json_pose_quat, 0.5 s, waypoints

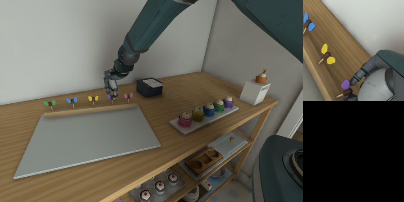R 685 -228 896, 0 0 -100, 93 -36 0, 15, tips 15 25 124, 15 68 126, 6 43 74. Base. Camera 268 265 1213, 36 -81 -47, -90 -44 7
{"arm": {"position": [0.685, -0.228, 0.896], "rotation": [0.000, -0.826, -0.564, 0.000], "gripper": 0.015, "thumb": [0.015, 0.025, 0.124], "index": [0.015, 0.068, 0.126], "middle": [0.006, 0.043, 0.074]}, "base": [0.000, 0.000, 0.000]}

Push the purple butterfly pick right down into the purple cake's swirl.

{"arm": {"position": [0.685, -0.228, 0.894], "rotation": [0.000, -0.826, -0.564, 0.001], "gripper": 0.007, "thumb": [0.015, 0.030, 0.124], "index": [0.015, 0.062, 0.126], "middle": [0.007, 0.043, 0.073]}}
